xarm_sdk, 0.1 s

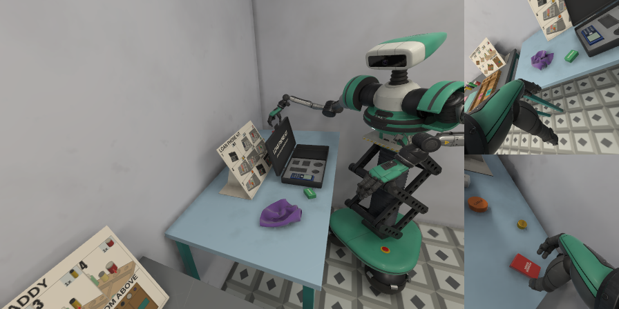R 333 -716 88, -1 0 -100, 97 -23 -1, 51, tips 15 6 125, 24 73 125, 6 72 125, -10 41 60, -21 40 54. L 449 296 134, 0 1 -100, -91 41 0, 96, tips 15 12 123, 21 -106 124, 4 -106 125, -13 -107 122, -28 -104 102. Base. Camera 1069 761 669, -21 -87 -44, -94 29 -15
right.set_servo_cartesian([333.1, -715.8, 87.5, -179.5, 0.1, 76.5])
right.set_gripper_position(453)
right.move_thumb(14.8, 6.2, 124.6)
right.move_index(24.5, 73.3, 125.3)
right.move_middle(6.4, 71.6, 125.5)
right.move_ring(-10.0, 41.4, 60.3)
right.move_little(-20.8, 39.9, 54.4)
left.set_servo_cartesian([448.7, 296.1, 134.3, 179.8, 0.6, -114.2])
left.set_gripper_position(850)
left.move_thumb(15.0, 12.0, 123.1)
left.move_index(21.1, -105.7, 124.2)
left.move_middle(4.0, -106.2, 125.3)
left.move_ring(-12.5, -106.9, 121.6)
left.move_little(-28.1, -104.4, 102.2)
base.move(0.0, 0.0, 0.0)

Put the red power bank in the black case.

right.set_servo_cartesian([333.1, -715.9, 87.4, -179.5, 0.2, 76.5])
right.set_gripper_position(513)
right.move_thumb(14.7, 6.4, 124.6)
right.move_index(24.0, 80.4, 125.2)
right.move_middle(6.4, 79.8, 125.5)
right.move_ring(-10.0, 41.4, 61.8)
right.move_little(-20.8, 39.9, 55.8)
left.set_servo_cartesian([448.9, 296.1, 134.1, 179.8, 0.5, -114.2])
base.move(0.1, -0.1, 0.0)
